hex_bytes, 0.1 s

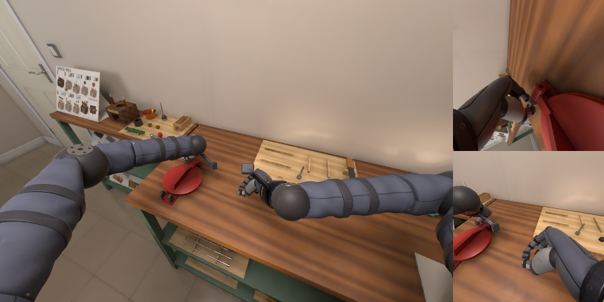R 52 446 339, -53 82 22, 38 0 92, 5, tips 14 33 125, 15 63 126, 7 44 68, -10 41 60, -21 40 55. L -182 535 584, -64 75 15, -37 -14 -92, 0, tips 15 -36 124, 16 -54 126, 6 -45 64, -10 -41 57, -22 -41 52. Base. Head 0 40. Camera 563, 0 65 76, 100 0 0

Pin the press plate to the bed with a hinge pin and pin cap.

800800800800800800FFF80080080080080080080080080080080080080080080080B7FE7FC800800800FFA800800800800800800800800800800800800800800800800800800800800
